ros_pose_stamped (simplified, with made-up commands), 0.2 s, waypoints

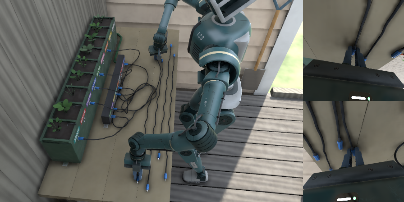R 346 -287 835, 11 -29 -95, 93 38 -1, 11. L 347 533 835, 0 31 -95, -100 -1 0, 11. Base. Camera 214 1028 1961, 8 -64 -76, -99 -12 -1
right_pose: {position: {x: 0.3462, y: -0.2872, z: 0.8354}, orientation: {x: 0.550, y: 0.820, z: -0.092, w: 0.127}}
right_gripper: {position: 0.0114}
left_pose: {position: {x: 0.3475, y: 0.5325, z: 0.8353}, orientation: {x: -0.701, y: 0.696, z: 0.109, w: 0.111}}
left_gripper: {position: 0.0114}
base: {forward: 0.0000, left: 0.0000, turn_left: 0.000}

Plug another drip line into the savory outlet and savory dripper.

right_pose: {position: {x: 0.3477, y: -0.2841, z: 0.8464}, orientation: {x: 0.551, y: 0.820, z: -0.092, w: 0.127}}
right_gripper: {position: 0.0005}
left_pose: {position: {x: 0.3497, y: 0.5298, z: 0.8473}, orientation: {x: -0.704, y: 0.693, z: 0.109, w: 0.111}}
left_gripper: {position: 0.0000}
base: {forward: 0.0003, left: 0.0001, turn_left: -0.001}
